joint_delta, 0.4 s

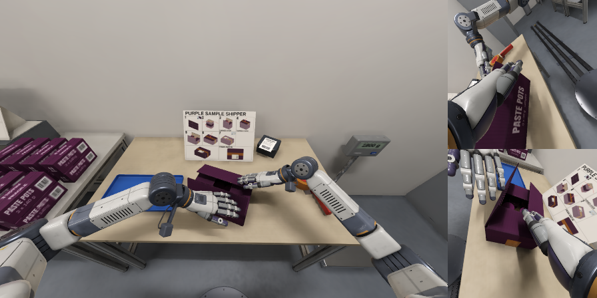R joints 23 40 -29 107 72 -75 -17, 459 -149 117, -22 13 -97, 55 84 -1, 31, tips 56 104 75, 27 144 96, 4 155 100, -18 145 97, -39 121 88. L joints 38 46 -62 127 68 -60 -19, 357 51 137, 1 -7 -100, -8 99 -7, 30, tips 55 -104 74, 27 -143 97, 4 -154 102, -17 -145 97, -42 -125 82. Torso joints 751. Base. Head 0 43. Camera 132 0 689, 73 0 -68, 0 -100 0

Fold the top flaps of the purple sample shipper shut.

R440535509506500544436496t499500500i502497503m500498501r500500500l500502497 L521513511467569489436500t501500499i500500500m500500500r500500500l498502503 B500500500 E501500
